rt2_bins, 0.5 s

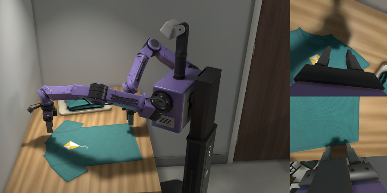R 277 136 72, 0 -1 -100, 65 -76 1, 49. L 614 423 72, 0 0 -100, 65 -76 0, 49. Base. Camera -544 1555 1069, 41 -79 -46, -88 -47 3

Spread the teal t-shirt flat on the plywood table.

0 128 128 115 128 128 128 123 127 126 115 128 128 126 121 128 128 128
